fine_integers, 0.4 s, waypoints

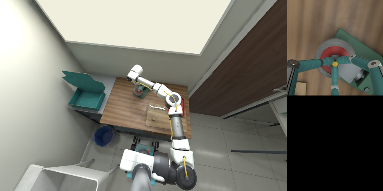R 627 194 101, 0 0 -100, 95 -31 0, 8, tips 0 -10 199, 8 5 199, -11 5 199. Camera 108 13 969, 47 11 -87, 23 -97 0
62748,19399,10075,-25383,-18415,3,801,0,-965,19922,848,469,19912,-1061,535,19876

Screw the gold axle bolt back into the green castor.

62939,19362,10066,-31170,-3632,28,0,0,94,19578,-554,-255,19320,244,-299,19320
